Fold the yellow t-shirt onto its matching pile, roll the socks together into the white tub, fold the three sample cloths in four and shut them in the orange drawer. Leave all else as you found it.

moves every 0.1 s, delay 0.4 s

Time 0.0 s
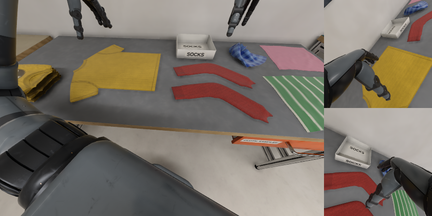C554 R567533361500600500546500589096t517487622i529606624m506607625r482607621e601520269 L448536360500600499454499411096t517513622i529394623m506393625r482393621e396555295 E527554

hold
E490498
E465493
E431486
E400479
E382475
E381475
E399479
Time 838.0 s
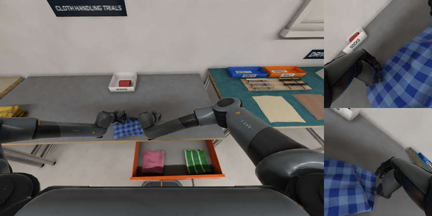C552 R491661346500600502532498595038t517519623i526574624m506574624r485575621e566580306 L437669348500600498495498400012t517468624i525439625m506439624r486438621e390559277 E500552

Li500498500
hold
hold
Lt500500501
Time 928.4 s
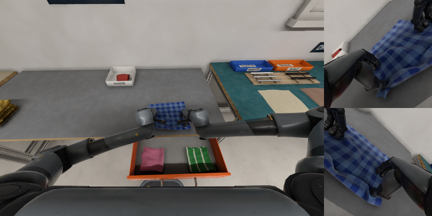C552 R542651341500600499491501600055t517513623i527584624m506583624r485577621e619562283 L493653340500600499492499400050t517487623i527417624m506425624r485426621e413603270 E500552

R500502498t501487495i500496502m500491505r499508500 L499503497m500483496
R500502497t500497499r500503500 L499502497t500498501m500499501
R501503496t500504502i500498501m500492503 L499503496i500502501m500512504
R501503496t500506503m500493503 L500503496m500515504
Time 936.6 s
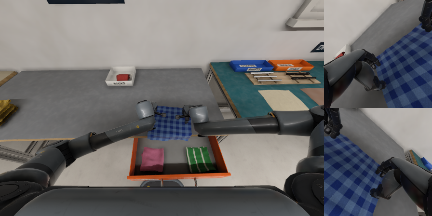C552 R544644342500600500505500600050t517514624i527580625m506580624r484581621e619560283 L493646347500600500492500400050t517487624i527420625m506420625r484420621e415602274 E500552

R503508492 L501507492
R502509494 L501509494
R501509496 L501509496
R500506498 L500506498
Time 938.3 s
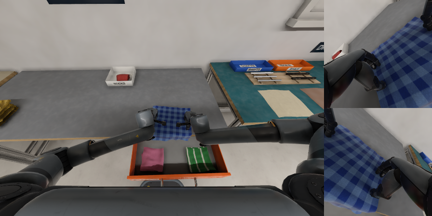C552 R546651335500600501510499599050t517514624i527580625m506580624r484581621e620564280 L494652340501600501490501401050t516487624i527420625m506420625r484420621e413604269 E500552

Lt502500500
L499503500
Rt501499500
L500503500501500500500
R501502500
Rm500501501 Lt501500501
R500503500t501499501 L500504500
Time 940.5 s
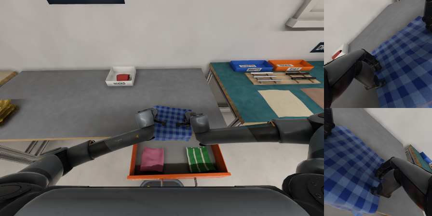C552 R546650335500600500510500599031t516520624i525568625m506567625r486567621e620565280 L495652340501600501490501401030t516481624i525435625m506433625r486433621e413604269 E500552

Rt500505500i499495500m500495500r501494499 Lt500491499i499507499m500506500r501506500
Rt500506500i499494500m500495500r501494499 Lt500491499i499508499m500506500r501506500
Rt500506500i499494500m500495500r501494500 Lt500492499i499506499m500506500r501506500
Rt501506500i499494500m500494500 L499503500t501493500m500506500r501506499
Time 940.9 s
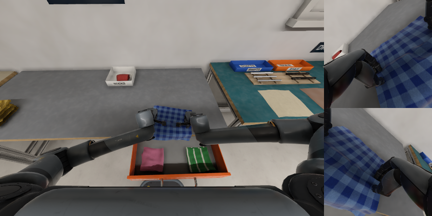C552 R546651335500600501510499599018t517527624i525562625m506561625r486559621e620565280 L495652340501600501490501401018t516475624i524442625m506439625r486440621e413604269 E500552

R501504500t501507499i499493499m500494499r500496500 Lt501494500m500506500r500505499
R501504500i499493498m500494499 Lt500494500m500505500
R501503500t501507498m500498499 L500504501t500493499
Rt501512496i499493497m500498498 Lt500492499m500502499
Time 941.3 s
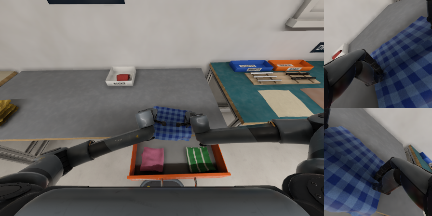C552 R546650335500600501510499599007t516532624i524555625m506555625r487552621e621565280 L495652340501600501490502401002t516467624i524450625m506446625r487448622e413604269 E500552

Rt502518494i499490496m500496497 Lt501491499
Rt502518494i499490496 Lt501492498i500503499m500503499
Lt502486495i499507497m500505497
R501503501 Lt502481493i499510496m500506497
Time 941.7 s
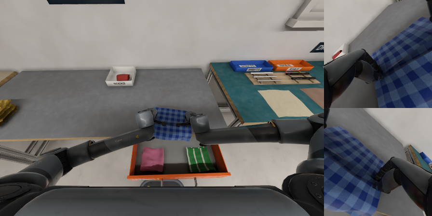C552 R546650335500600501510500599000t517534624i524551625m506550625r487548621e621565280 L495652340501600502490502401000t516463625i524451624m506451626r487452621e413604269 E500552

Lt503481493i499511496
hold
Lt503483493
hold
hold
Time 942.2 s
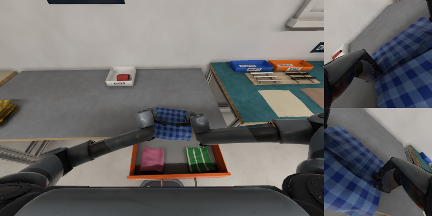C552 R546651335500600501510499600000t516537623i524551625m506551624r487548621e621565280 L495652340501600502490502401000t516458624i524451625m506453624r487452621e414605269 E500552

hold
L499504500
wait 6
L499505501
hold
L499504500
hold
R500504500
hold
R501503500
hold
hold
hold
hold
hold
R500496501 L499497501499500501500
R500489501 L499490501
R499483502 L499482501499499500500
R499479501 L499478499
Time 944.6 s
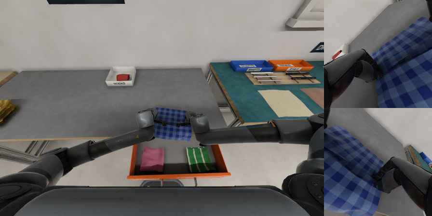C552 R546651335500600501510499599000t516537623i524551625m506551624r487548621e621565280 L495652340501600502490502401000t516458624i524451625m506453624r487452621e414605268 E500552

R499477500500499500500 L500476499499499501500
R499478499 L500476499
R500477499499499499500 L501476497500498500500
R500476498499498499500 L500475494500498500500t501499500i500498500m500496500r500496500e499496506
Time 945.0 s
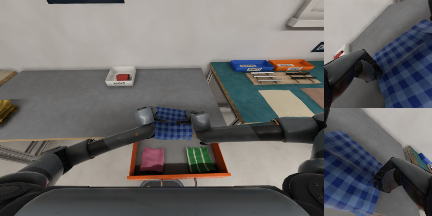C552 R546645335500600500510500599000t516538623i524551625m506551624r487548621e621563279 L494647339500600500491500400000t516458624i524451625m506453625r487452621e413604269 E500552

R500475497500498500500e505482495 L500475492500498500500e499496506
R500476495500498500500e505482494 L500476490500498500500e500497505
R500478493500497500500 L500479488500498500500t501496499i500503499m500499500
R499481493500497500500 L500482488500498501500t500497499i500503499
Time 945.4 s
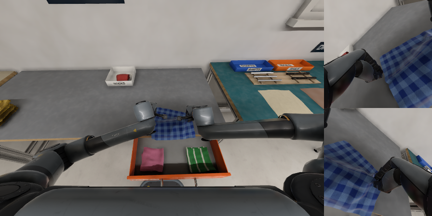C552 R545635335501600500508500600000t516538623i524551625m506551624r487548621e623557278 L494637339500600500493500400000t516458624i524450625m506453625r487452621e413603271 E500552

R497486493500498500500e505510490 L500487490499498501500e502500502
R498491495500499500500e507531484 L500492492499498500500i500502499
R496495495500497500500e504550480 L500495494i500502499
R493495495500496500500e497567477 L501495494t501497499
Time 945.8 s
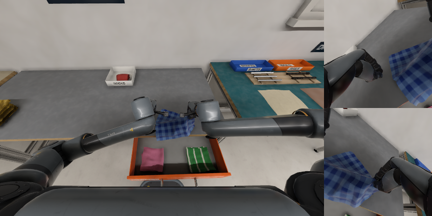C552 R546625333500600500504500600000t516538623i524551625m506551624r487548621e625550275 L494626334500600500496500400000t517458624i524448625m506450624r487449621e413601273 E500552

R499494495500499500500e489580467 L500494493500499500500
R501491494501499500500e473589460 L500493491
R506491492501500499500e459586458 L500493489500498500500
R507495494500502499500e467554471 L500496492
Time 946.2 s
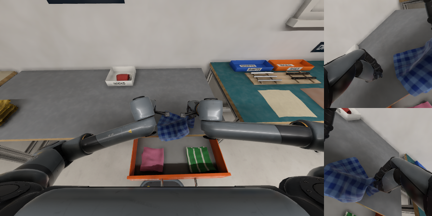C552 R544621330500600500500500600000t516538623i524551625m506551624r487548621e627561269 L494623331500600499498499400000t516458624i524447625m506449624r487449621e413601273 E500552

Re485519489
R500500501500500499500 L500500501
Lt500498499
hold
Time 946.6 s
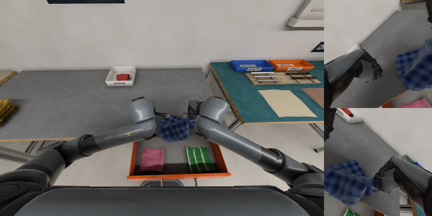C552 R545617327499600500500500600000t516538623i524551625m506551624r487548621e617596253 L494620327500600500500500400000t516458624i524447625m506449624r487449621e414602273 E500552

hold
Lt500497499
Lm500501500
hold
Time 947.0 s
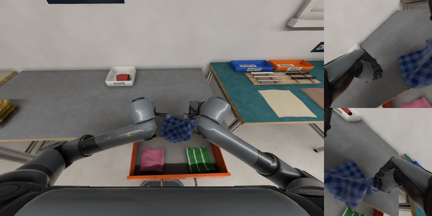C552 R546618327500600500500500600000t516538623i524551625m506551624r487548621e613601250 L494620327500600499500499400000t516458623i524447625m506449624r487449621e414602273 E500552

R499500500
R499500500
hold
hold
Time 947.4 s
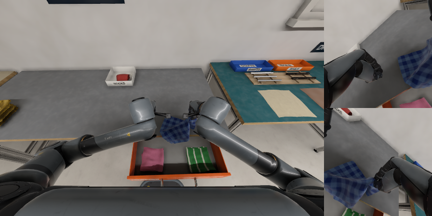C552 R546618327500600500500500600000t516538623i524551625m506551624r487548621e613601250 L494620327500600499500499400000t516458623i524447625m506450625r487449621e414602273 E500552

hold
hold
hold
hold
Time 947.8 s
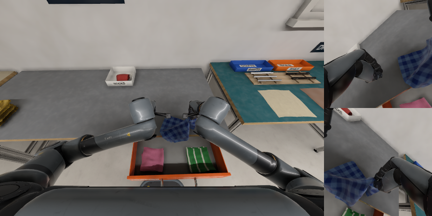C552 R545618327501600500500500600000t516538623i524551625m506551624r487548621e613601251 L494620327500600499500499400000t516458623i524447625m506450625r487449621e414602273 E500552

hold
Li500502500
Lm500500499
Lt500498499
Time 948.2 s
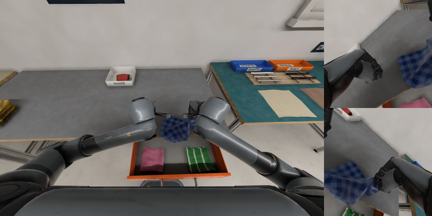C552 R545618327500600500500500600000t516538623i524551625m506551624r487548621e613601251 L494620327500600499500499400000t516458623i524447625m506450625r487449621e414602273 E500552

Li500501499
Li500501499
Lt500497499i500501499
L501502499t500500499i500499500m500498501r500498501
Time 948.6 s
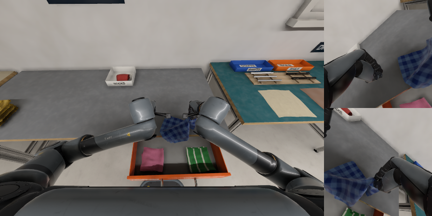C552 R545618327500600500500500600000t516538623i524551625m506551624r487548621e613601251 L494620327500600499500499400000t516458623i524447625m506450624r487449621e414602273 E500552

L502505499500500499500t500510500i501490501m500490501r499490501
L504509498500500497500t500522500i502483501m500479502r498479501
L505511498501500497500t500524500i502482500m500478500r498483500
L505511498501500497500t500516500i501484499m500484499r499491499
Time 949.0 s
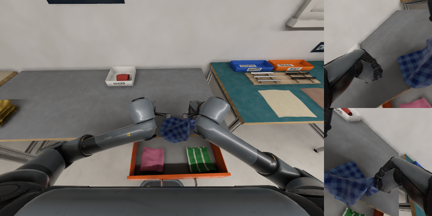C552 R545618327500600500500500600000t516538623i524551625m506551624r487548621e613601251 L494620327500600499500499400000t516458623i524447625m506450624r487448621e414602273 E500552

L506512497500500496500i501491499m500493499r499493499
L508513497500500496500
L509514497500500496500i500499500
L509513497500500496500t501499500i500501500
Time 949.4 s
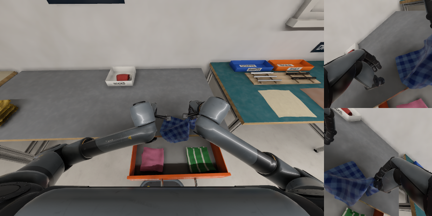C552 R545618327500600500500500600000t516538623i524551625m506551624r487548621e613601251 L496624326503600500500500400034t516479623i526430625m506428625r485430621e414603271 E500552

L510513497500500496500
L511513497501500496500
L511512497501499496500t500500501
L511512497500499496500
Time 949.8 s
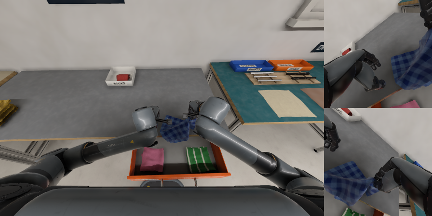C552 R545618327500600500500500600000t516538623i524551625m506551624r487548621e613601251 L500630325509600500500500400043t516483623i526423625m506424624r485424621e414605268 E500552

L511510498499499496500
L510510498500499497500
L510509497500499498500
L510508497500499498500
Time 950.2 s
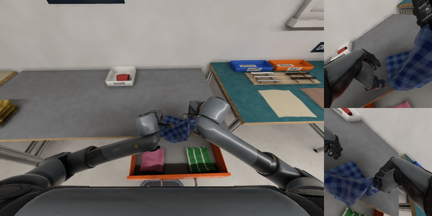C552 R545618327500600500500500600000t516538623i524551625m506551624r487548621e613601251 L505635324515599501501500400042t517483623i526424625m506424624r485424621e416608265 E500552

L509505498500499498500
L506504499
hold
hold
